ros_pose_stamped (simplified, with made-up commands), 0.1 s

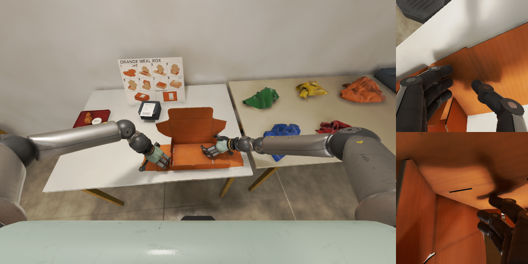R 566 -52 39, 35 74 -57, -92 38 -7, 60, tips 0 -45 145, 23 50 145, 0 32 147, -23 33 147. L 463 197 32, 8 -19 -98, 51 85 -13, 29, tips 0 25 145, 23 -23 146, 0 -23 147, -23 -23 147. Base. Head 0 54. Camera 124 1 776, 58 0 -81, 0 -100 0
right_pose: {position: {x: 0.5656, y: -0.0522, z: 0.0386}, orientation: {x: -0.509, y: 0.726, z: 0.232, w: 0.401}}
right_gripper: {position: 0.0597}
right_thumb: {thumb_x: 0.0000, thumb_y: -0.0453, thumb_z: 0.1447}
right_index: {index_x: 0.0230, index_y: 0.0498, index_z: 0.1455}
right_middle: {middle_x: 0.0000, middle_y: 0.0321, middle_z: 0.1467}
right_ring: {ring_x: -0.0230, ring_y: 0.0326, ring_z: 0.1467}
left_pose: {position: {x: 0.4630, y: 0.1972, z: 0.0322}, orientation: {x: 0.258, y: 0.960, z: -0.083, w: 0.065}}
left_gripper: {position: 0.0294}
left_thumb: {thumb_x: 0.0000, thumb_y: 0.0245, thumb_z: 0.1451}
left_index: {index_x: 0.0230, index_y: -0.0227, index_z: 0.1464}
left_middle: {middle_x: 0.0000, middle_y: -0.0226, middle_z: 0.1471}
left_ring: {ring_x: -0.0230, ring_y: -0.0231, ring_z: 0.1467}
base: {forward: 0.0000, left: 0.0000, turn_left: 0.000}
head: {pan: 0.000, tilt: 0.950}

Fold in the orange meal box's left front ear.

right_pose: {position: {x: 0.5645, y: -0.0540, z: 0.0277}, orientation: {x: -0.511, y: 0.724, z: 0.223, w: 0.406}}
right_gripper: {position: 0.0585}
right_thumb: {thumb_x: 0.0000, thumb_y: -0.0449, thumb_z: 0.1453}
right_index: {index_x: 0.0230, index_y: 0.0446, index_z: 0.1467}
right_middle: {middle_x: 0.0000, middle_y: 0.0317, middle_z: 0.1466}
right_ring: {ring_x: -0.0230, ring_y: 0.0322, ring_z: 0.1467}
left_pose: {position: {x: 0.4715, y: 0.1650, z: 0.0304}, orientation: {x: 0.111, y: 0.987, z: -0.112, w: 0.028}}
left_gripper: {position: 0.0297}
left_thumb: {thumb_x: 0.0000, thumb_y: 0.0251, thumb_z: 0.1451}
left_index: {index_x: 0.0230, index_y: -0.0221, index_z: 0.1466}
left_middle: {middle_x: 0.0000, middle_y: -0.0227, middle_z: 0.1470}
left_ring: {ring_x: -0.0230, ring_y: -0.0226, ring_z: 0.1467}
